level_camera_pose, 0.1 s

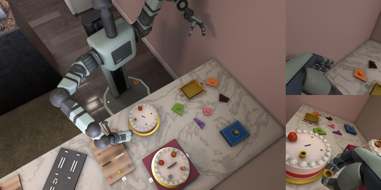R -136 987 257, 0 91 40, 100 -1 2, 13, tips 12 27 104, 20 52 105, 5 51 105, -8 35 47. L 305 868 856, 1 66 -76, -98 -15 -14, 81, tips 13 10 103, 18 -89 104, 3 -89 105, -11 -90 102. Base. Camera 1133, -4 90 44, 100 5 0
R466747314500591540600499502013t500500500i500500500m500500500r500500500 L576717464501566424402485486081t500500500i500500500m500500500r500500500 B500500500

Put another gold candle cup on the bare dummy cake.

R476746320495592540598498517000t501512497i499494497m500493497
